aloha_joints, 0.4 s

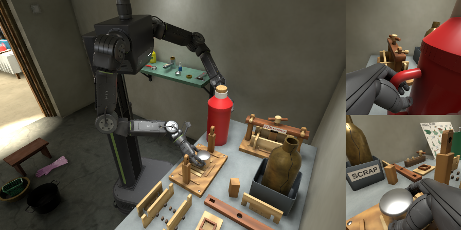R joints -10 22 -25 96 -44 -53 143, 462 -249 60, 71 22 -67, 30 -95 0, 56, tips 13 7 105, 19 76 107, 4 75 105, -8 33 51, -18 33 46. L joints 66 35 -111 77 21 9 111, 539 45 142, -18 -72 -67, -97 25 -1, 12, tips 13 -27 104, 18 -51 106, 3 -52 105, -10 -52 102, -24 -54 92. Torso joints 870. Base. Camera 546 -929 769, -25 79 -56, 96 27 -5
[1.155, 0.606, -1.935, 1.340, 0.362, 0.149, 1.944, 0.15, 0.013, -0.027, 0.104, 0.018, -0.051, 0.106, 0.003, -0.052, 0.105, -0.010, -0.052, 0.102, -0.024, -0.054, 0.092, -0.175, 0.386, -0.440, 1.675, -0.762, -0.926, 2.495, 0.69, 0.013, 0.007, 0.105, 0.019, 0.076, 0.107, 0.004, 0.075, 0.105, -0.008, 0.033, 0.051, -0.018, 0.033, 0.046, 0.870, 0.000, 0.000, 0.000]

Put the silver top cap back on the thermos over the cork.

[1.155, 0.607, -1.935, 1.341, 0.362, 0.148, 1.944, 0.15, 0.013, -0.027, 0.104, 0.018, -0.051, 0.106, 0.003, -0.053, 0.105, -0.010, -0.052, 0.102, -0.024, -0.054, 0.092, -0.187, 0.405, -0.428, 1.757, -0.715, -0.970, 2.438, 0.50, 0.017, 0.056, 0.086, 0.018, 0.055, 0.106, 0.004, 0.045, 0.096, -0.008, 0.033, 0.049, -0.018, 0.033, 0.044, 0.870, 0.000, 0.000, 0.000]
